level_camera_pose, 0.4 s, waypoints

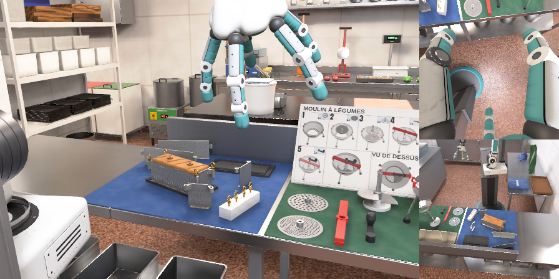R 79 78 547, 29 90 31, 14 28 -95, 158, tips 0 -90 147, 85 -28 147, 53 73 147, -53 73 147, -85 -28 147. Base. Camera 552, -1 29 96, 100 2 0
R520520387529590531514528405158t500500500i500500500m500500500r500500500l500500500 B500500500

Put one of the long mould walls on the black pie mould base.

B593456420
